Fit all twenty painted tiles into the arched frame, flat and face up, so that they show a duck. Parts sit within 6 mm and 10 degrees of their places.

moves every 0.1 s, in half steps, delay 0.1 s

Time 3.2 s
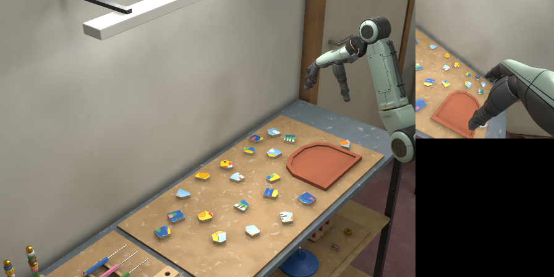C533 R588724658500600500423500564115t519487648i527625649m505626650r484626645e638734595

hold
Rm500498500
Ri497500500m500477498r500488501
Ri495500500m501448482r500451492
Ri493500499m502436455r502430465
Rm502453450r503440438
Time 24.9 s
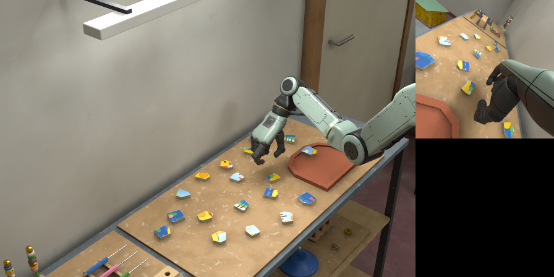C533 R540791656501600500420501439029t522523629i522590630m508553589r487548580e607744606

R402500434501510502500
R402500434501508502500
R402500434500508503500
R400500434498508501500
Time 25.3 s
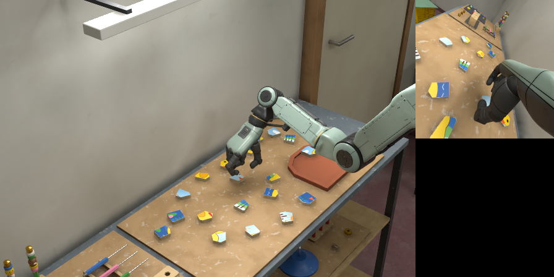C533 R519791641501600500417501445029t522523629i522590630m508553589r487548580e599744599

R401502435500508503500
R401502435501508502500
R402502434501510502500
R402502434500510503500
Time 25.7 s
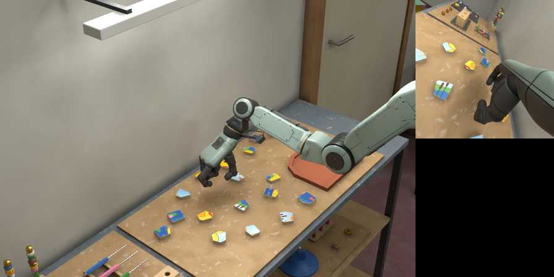C533 R497791626501600500413501450029t522523629i522590630m508553589r487548580e588741595

R402504434500508503500
R402506437501508502500
R409508440501508502500
R427512451501506502500
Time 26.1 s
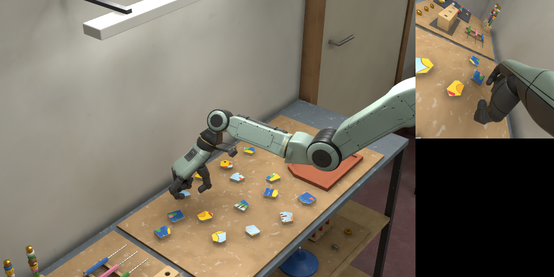C533 R475792611501600500410501456029t522523629i522590630m508553589r487548580e576734590

R450514467501504502500
R475510486
R493504497500502503500
hold
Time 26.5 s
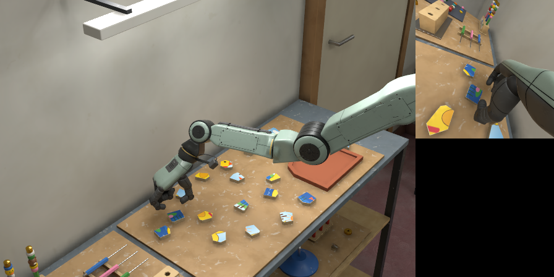C533 R463795603502600500409501459029t522523629i522590630m508553589r487548580e567727588

hold
R508508487
R514516475501498502500
R514522478
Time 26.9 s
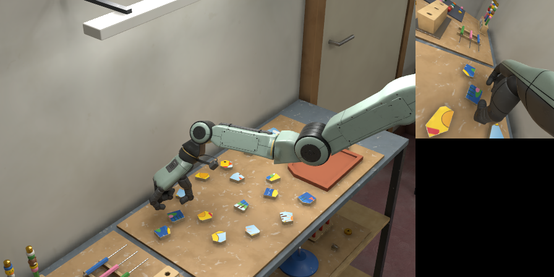C533 R464795602500600500409500459029t522523629i522590630m508553589r487548580e568729587

R508522487
R504524495
R500520500t500502500i500498500
R498512501t500505500i500495500
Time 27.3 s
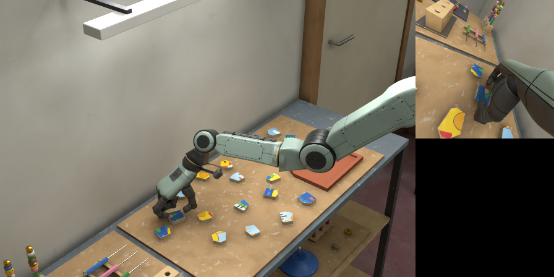C533 R466800599500600500409500459029t522523629i522590630m508553589r487548580e571732585

R500506500t500505500
Rt500505500i500495500
Rt500501500i500498500
Rt500500499r500500499
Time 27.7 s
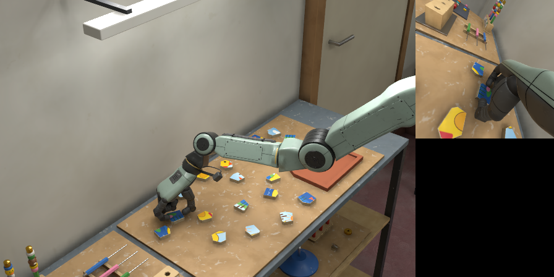C533 R466802599500600500409500459023t522527629i522586631m508553589r487548580e570732585

Rt501503498i501496498m500500497r500500497
Rt501505498i501494498m500500496r500500496
Ri501495498
Rt500506498i501493498m500500496r500500497
R500494500m500500496r500500497
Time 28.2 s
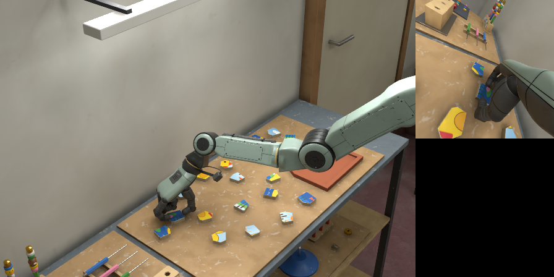C533 R466802599500600500409500459023t523527629i523585630m508553586r487548576e570732585

R500488500m500500496r500500497
R500480500m500500496r500500497
R503472500499502498500m500500496r500501497
R519470506499512498500
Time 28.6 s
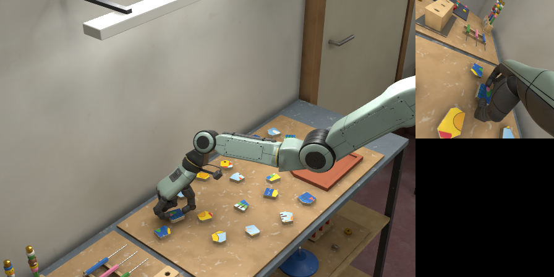C533 R466800599500600500409500459023t523527629i523585631m508553581r487549573e571732585

R536472513500522500500m500501497r500501497
R552480518500530500500
R562486525500538500500
R570492526500544500500r500501498
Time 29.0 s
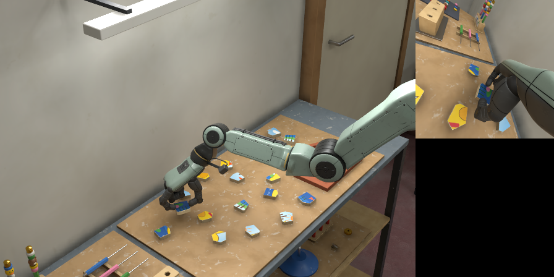C533 R472794601500600500404500473024t523527629i523585631m508554577r487550569e580740582

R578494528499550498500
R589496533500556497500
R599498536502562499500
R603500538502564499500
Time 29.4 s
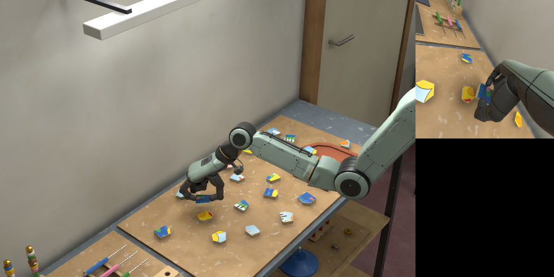C533 R490792608500600500401500510024t523527629i523585631m508554576r487551567e598752576

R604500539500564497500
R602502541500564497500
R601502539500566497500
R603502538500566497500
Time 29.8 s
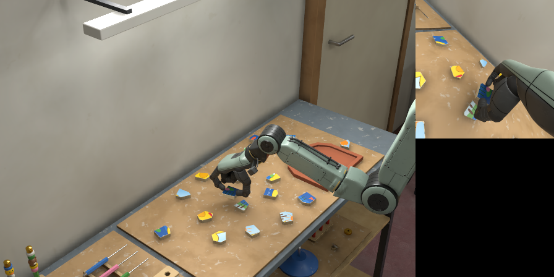C533 R512792616499600500417499556024t523527629i523585631m508554576r487551567e615758569

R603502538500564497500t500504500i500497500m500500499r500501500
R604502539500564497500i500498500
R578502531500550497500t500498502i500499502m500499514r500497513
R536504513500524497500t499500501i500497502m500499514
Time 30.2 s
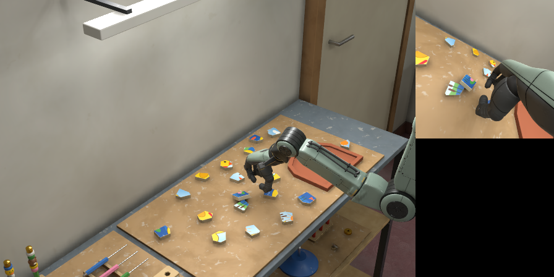C533 R535791625499600499454500589012t523534627i524577629m508554576r487551567e627760564

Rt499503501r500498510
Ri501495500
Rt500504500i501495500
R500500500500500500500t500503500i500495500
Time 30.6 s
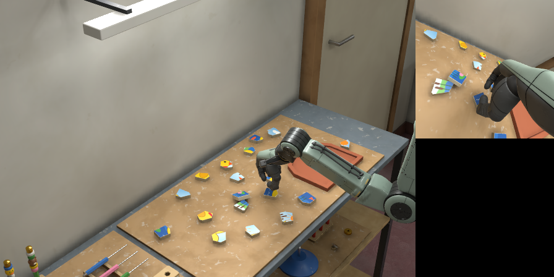C533 R540792626500600500463500593009t522536629i524574631m508553589r487548580e628761563

R498496501500496500500t500497500i499506500
R493488500500482500500t500493501i498511500
R483484500502468499500t500489501i498514500
R476488500502452499500t500490500i498512500
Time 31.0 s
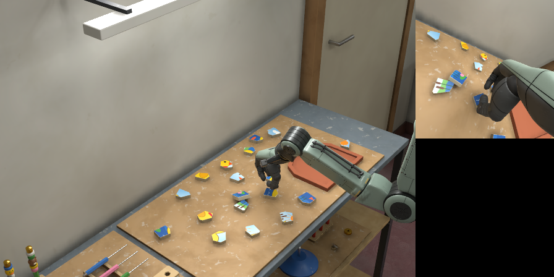C533 R539791626500600500458500591011t522535629i523577631m508553590r487548580e628761563

R471492501500442500500t500491501i499509501
R470496502498438501500
R467498501498438501500t500497500
R468500500498438501500
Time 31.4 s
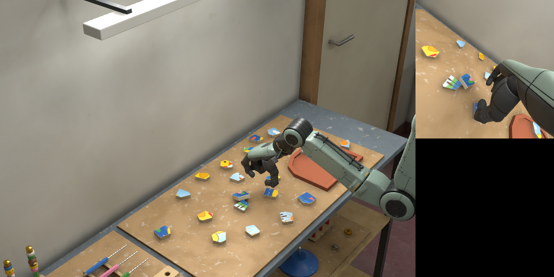C533 R533789626501600500425500566029t522523630i522590632m508553590r487548580e626760566

R468498500500438503500
R470500502501438502500
R470502502500438500500
R468502500498438501500
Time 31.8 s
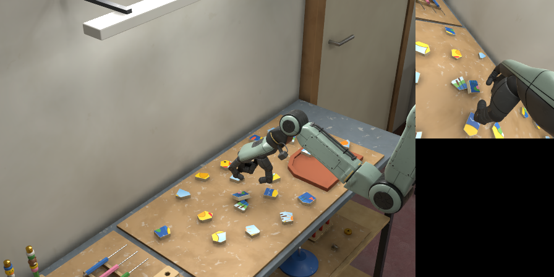C533 R526789626500600501403500524030t522522629i522590632m508553590r487548580e620759572

R468504500498438501500
R470506502500440500500
R472510502499446498500
R478514501497458500500
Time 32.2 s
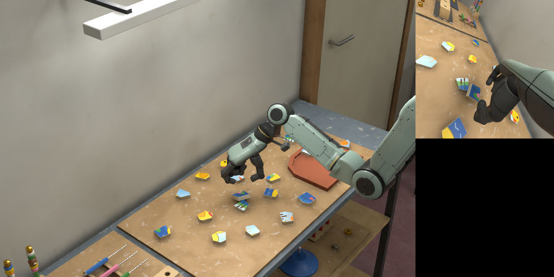C533 R519790627500600501403500477030t522522629i522590632m508553590r487548580e609754583

R487514499498472501500
hold
R500500500
hold
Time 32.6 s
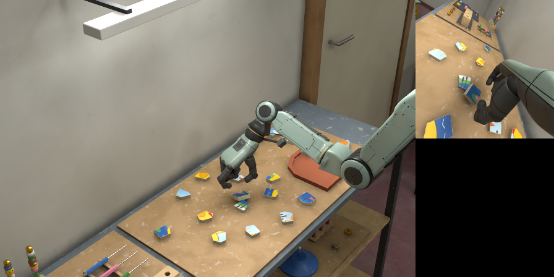C533 R515793627500600500410500455030t522522629i522590632m508553590r487548580e603751589

hold
R500506500479500491500
R503510498458500483500
R502510499456500482500
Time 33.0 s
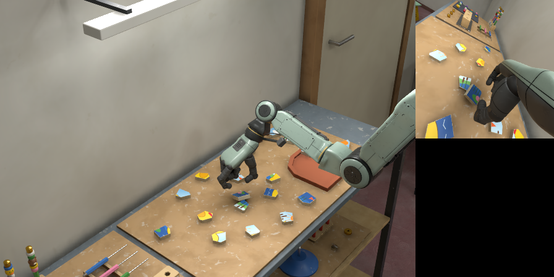C533 R516793626503600494410500456030t522522629i522590632m508553590r487548580e602749591

R503512498458500483500
R505514494469500487500
R506518488487500495500
R506522488497500500500
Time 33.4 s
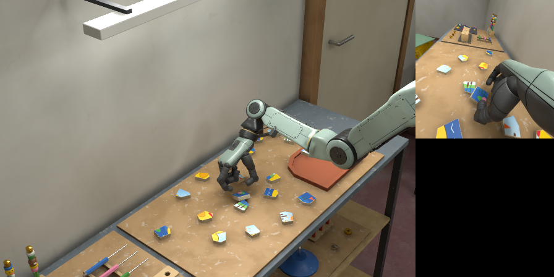C533 R517795624515592464410497456030t522522629i522590632m508553590r487548580e594741601

R506524488
R503522490t500503499i500497498
R503518493t500505499i500496498
R502510496i500496499
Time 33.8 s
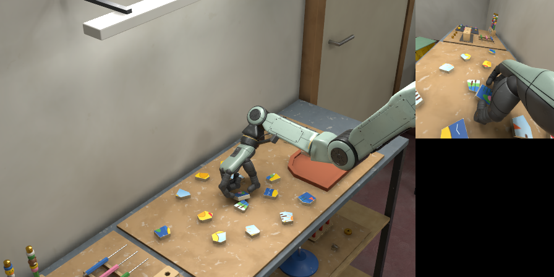C533 R518800621515592463410497456029t522523629i522589631m508553590r487548580e595742600

Rt500504500i500495500
Rt500499500i500499500
Rt500501500i500499500m500500499
Rt501503499i501497499m500500497r500500497
Rt501505498i501495498m500500496r500500496
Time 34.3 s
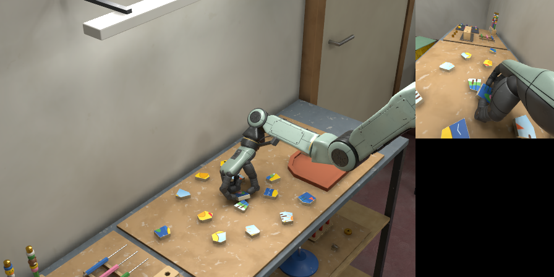C533 R518802621515592463410497456024t522526629i522586630m508553589r487548580e596743600

Rm500500496
R500500500508500504500t500506499i500494499m500500496r500500496
R500496497524500510500m500500496
R503494493534500513500i501494499m500500496r500500497
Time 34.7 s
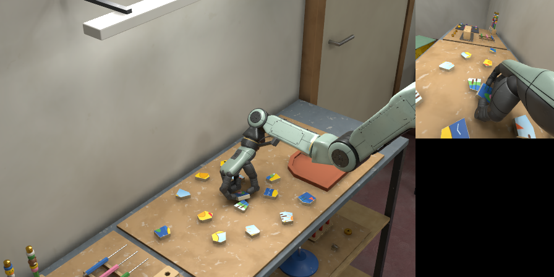C533 R518802621514593465410497456023t522527628i523585630m508553584r487548575e596744599

R503494490536500513500m500500496r500501497
R503496493536500513500
R500494497532500514500m500500497r500501497
R498484504519500509500m500500497r500501497
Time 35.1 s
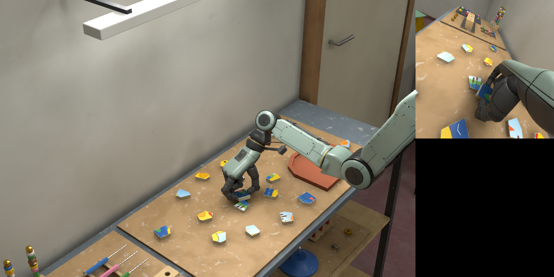C533 R518801621504600491410500456023t522527629i523584630m508553579r487549571e605752587

R502476510507502503500
R522476514500510500500t501506498m500501498r500501498
R549480517499522498500
R581486524500536500500r499502499
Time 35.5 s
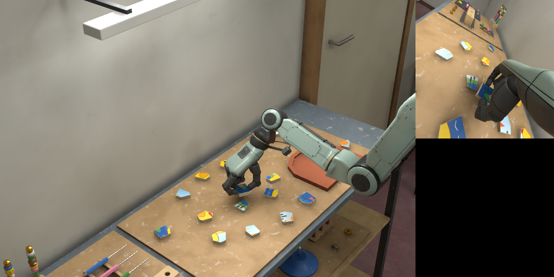C533 R520796623500600500409500459023t522527629i523584630m508553576r487550568e609754584

R602490531500544500500
R608496532500548500500
R609498533499550498500
R609502533499548498500
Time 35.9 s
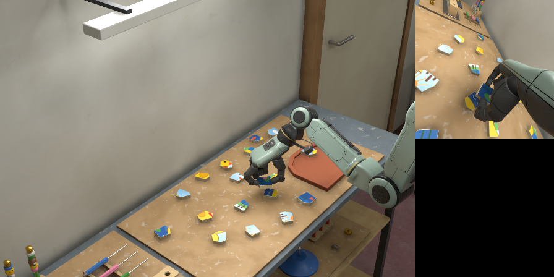C533 R540794629499600500401499489023t522527629i523584630m508554576r486552567e624759574

R607502534500548497500
R609502533500548497500
R609504533500548497500
R606506533500548497500
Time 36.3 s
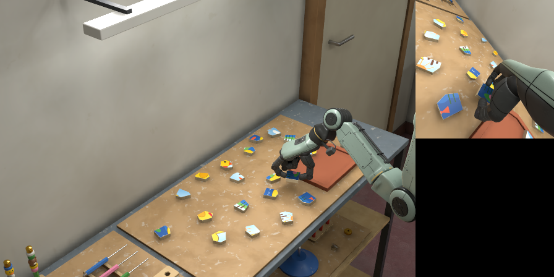C533 R564794637499600500403499526023t522527629i523584630m508554576r486552567e635761562

R598508531500546497500
R578510524500536497500
R553512516500524497500
R526508509500512497500
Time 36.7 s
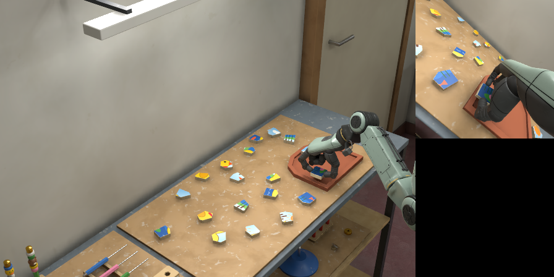C533 R585795643499600499417499556023t522527629i523584630m508554576r486552567e639761551

hold
hold
hold
R500506500
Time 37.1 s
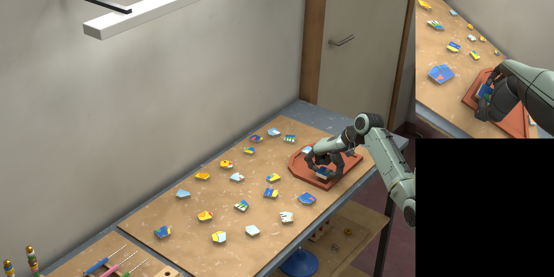C533 R589796644500600500420500560023t522527629i523584630m508554576r486552567e639761550

R500512500
R500514500
R500512500
R500512500
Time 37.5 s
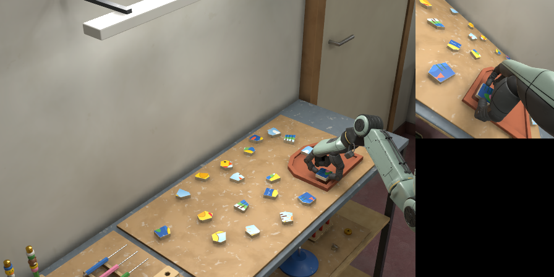C533 R589798644500600500420500560023t522527629i523584630m508554576r486552567e639761550

R500512500
R500508497
R501504494
R501500494
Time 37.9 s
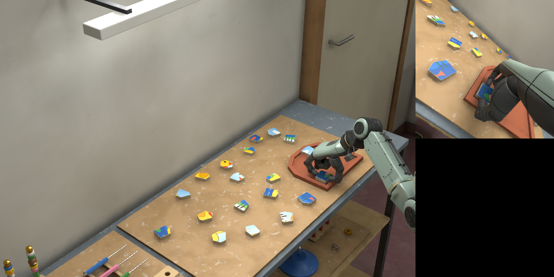C533 R589801644500600500420500560023t522527629i523584630m508554576r486552567e640761549

R499500496t500504499i500496499
Rt500502500i500499500
Rt500499500i500501500
hold
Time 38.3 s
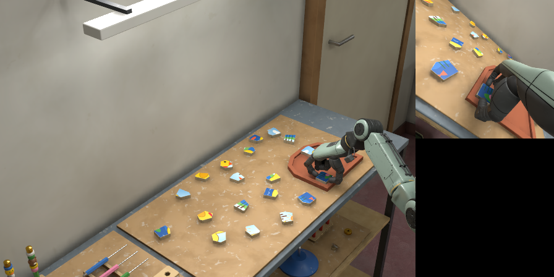C533 R589801643500600500420500560023t522527629i522585631m508554576r486552567e640760548

Rt500499500i500501500
Rt500498500i500501500
Rt500496500i500503500
Rt500497500m500499505r500498504
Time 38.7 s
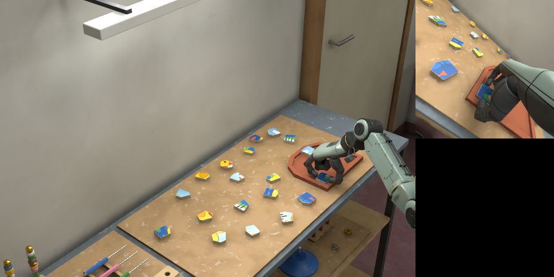C533 R589801643500600500420500560026t522525629i522586631m508554576r486552567e640760548

Rm500499507r501497508
Rm500500507r501497508
Rm500500507r500499507
Rm500500506r500499505
